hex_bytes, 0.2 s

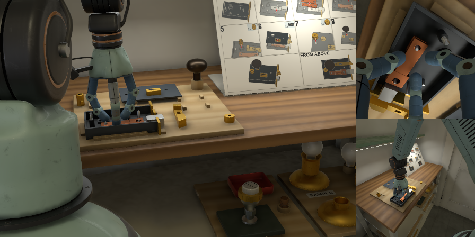R -143 382 960, 2 100 -2, -19 3 98, 30, tips 0 -23 147, 20 11 147, -19 11 147. Base. Camera 424, -1 38 93, 100 3 0

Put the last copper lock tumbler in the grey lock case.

7F28017C47E5804856C268007CD7FF83A81C7FE7CF81A801800800800
